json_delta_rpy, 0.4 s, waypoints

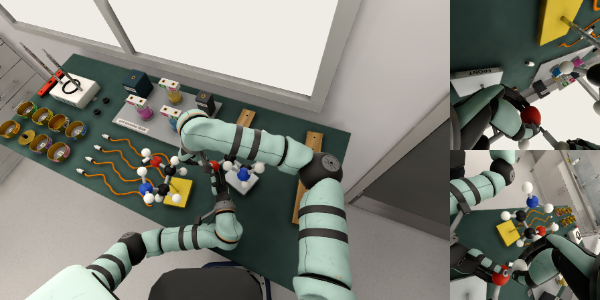R 455 -9 210, 12 -33 -94, 11 94 -32, 19, tips 12 23 104, 17 54 105, 3 54 105. L 459 -35 136, 81 22 54, -57 14 81, 31, tips 12 -17 104, 17 -61 105, 3 -61 105. Base. Camera 148 -155 850, 46 10 -88, -2 -99 -13

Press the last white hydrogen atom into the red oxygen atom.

{"right": {"position": {"x": 0.8, "y": -2.6, "z": -5.7}, "rotation": {"roll": 0.7, "pitch": 0.5, "yaw": 0.0}, "grip": 0.05, "thumb": {"thumb_x": 0.5, "thumb_y": 15.9, "thumb_z": -4.9}, "index": {"index_x": -0.4, "index_y": -10.2, "index_z": -3.0}, "middle": {"middle_x": 0.6, "middle_y": -6.1, "middle_z": -2.2}}, "left": {"position": {"x": -0.1, "y": 0.0, "z": 0.0}, "grip": 0.20, "thumb": {"thumb_x": 1.5, "thumb_y": -15.7, "thumb_z": -3.3}, "index": {"index_x": -0.3, "index_y": 10.8, "index_z": -2.3}, "middle": {"middle_x": 0.5, "middle_y": 4.8, "middle_z": -1.6}}, "base": {"forward": -0.2, "left": -0.2, "turn_left": 0.0}}
